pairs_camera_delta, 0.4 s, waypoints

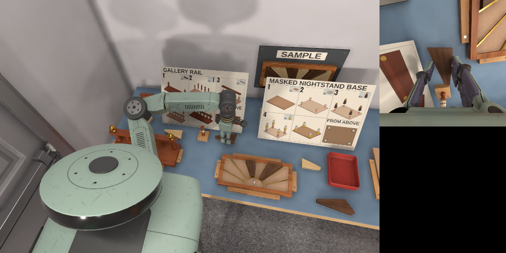R 177 44 1158, 12 58 81, -38 78 -50, 39. Base. Camera 1047, -12 -58 -81

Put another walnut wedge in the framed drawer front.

position x=+57 y=+34 z=-80 rotation rx=+0.0 ry=+0.2 rz=+0.6 grip=-9 | base forward=-1 left=-1 turn_left=+0.0
